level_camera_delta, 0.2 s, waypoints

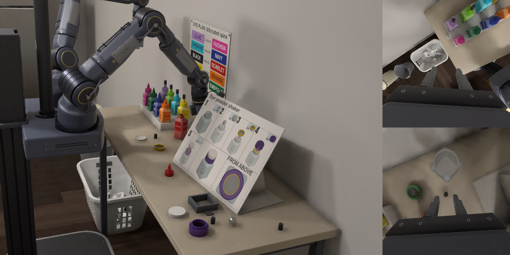R 91 674 1742, 17 99 3, 14 0 -99, 34. L -233 430 2224, 0 100 0, -21 0 -98, 49. Base. Camera 1582, 2 36 93, 100 -6 0

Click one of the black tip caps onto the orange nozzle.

R499507501499501500500 L500500501500501501500 B500500500
